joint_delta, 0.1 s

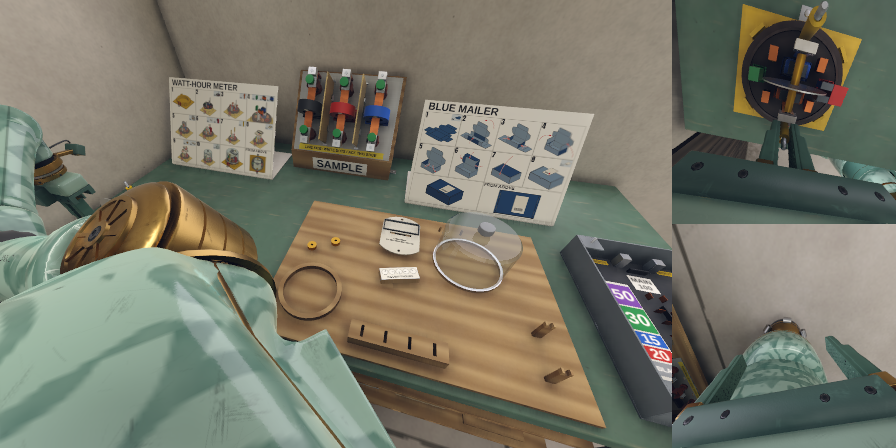R joints 28 23 -116 49 -160 26 -58, 167 -253 440, -1 0 -100, -63 -78 0, 110. L joints 125 143 -74 64 106 -137 8, -152 735 971, 1 1 -100, 69 -72 0, 13. Torso joints 329. Base. Head 58 44. Camera 112 70 1369, 38 61 -69, 85 -52 0

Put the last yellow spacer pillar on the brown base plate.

L499500500500501499501515 B500500500
